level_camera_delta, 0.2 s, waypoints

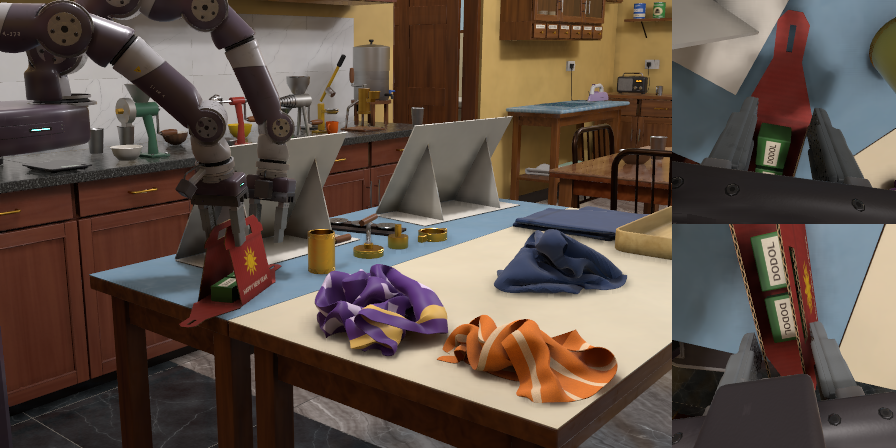R -208 335 1430, 7 98 21, 95 0 -31, 46. L -149 371 1601, -11 99 -13, 94 6 -33, 46. Base. Camera 1256, 0 21 98, 100 1 0

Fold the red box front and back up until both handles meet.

R500500500500500500499 L505519501501498493500 B500500500
